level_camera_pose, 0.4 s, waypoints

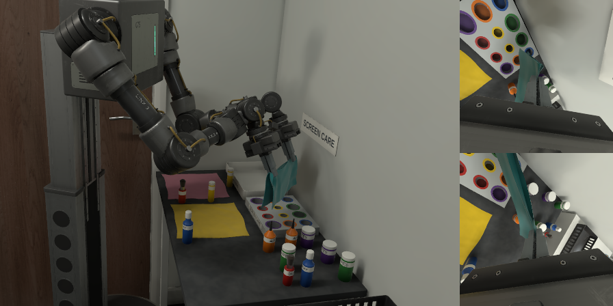R 175 531 1286, 42 88 -22, 77 -47 -42, 3. L 254 532 1437, 41 89 -22, 78 -46 -42, 3. Base. Camera 797, 3 34 94, 100 -7 0
R544633572542588478577453458003 L564633609541589478578454458003 B500500500

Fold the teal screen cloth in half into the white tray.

R544633572541588478578453458001 L564633610541589478578454458000 B500500633
